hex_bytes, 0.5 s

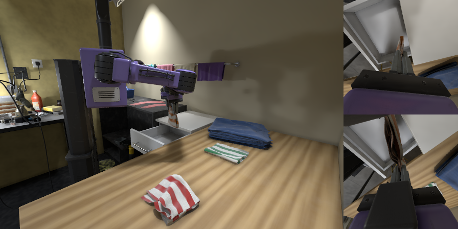R 24 252 1001, 4 100 7, 95 -6 30, 7. L -19 254 1125, 8 100 -3, 95 -7 31, 6. Base. Camera 1230, 0 26 97, 100 -1 0

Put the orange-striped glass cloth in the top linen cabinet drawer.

A978C691585B82C45BF48A526C88AE7E882C452FF4800800800
